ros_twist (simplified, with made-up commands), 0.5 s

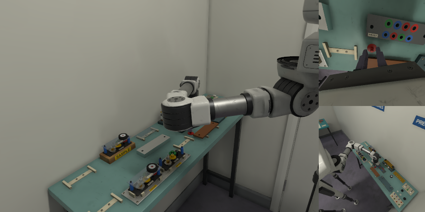R 651 -74 833, 0 0 -100, 35 -94 0, 24. Base. Camera 160 734 1347, 60 -70 -39, -78 -63 -5

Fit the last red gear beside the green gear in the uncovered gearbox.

twist: {linear: {x: 0.000, y: 0.000, z: -0.022}, angular: {x: 0.00, y: 0.00, z: 0.00}}
gripper: {position: 0.000}
cmd_vel: {linear: {x: 0.000, y: 0.000}, angular: {z: 0.000}}
